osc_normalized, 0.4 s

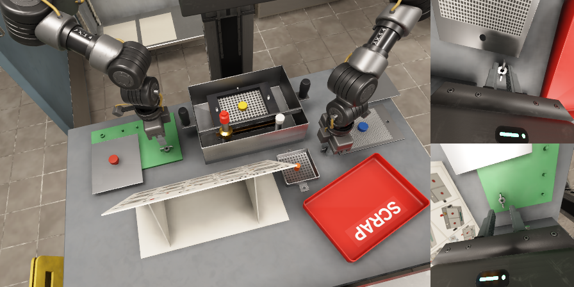R 482 -301 96, 1 0 -100, -100 -6 -1, 32. L 583 188 13, 0 0 -100, 100 6 0, 18. Base. Camera 996 -151 865, -51 0 -86, 16 98 -9

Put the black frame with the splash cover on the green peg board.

[-0.084, 0.277, 0.444, 0.004, 0.001, -0.001, -0.31, 0.000, 0.000, 0.000, 0.000, 0.000, 0.000, 1.00, 0.000, 0.000, 0.000]
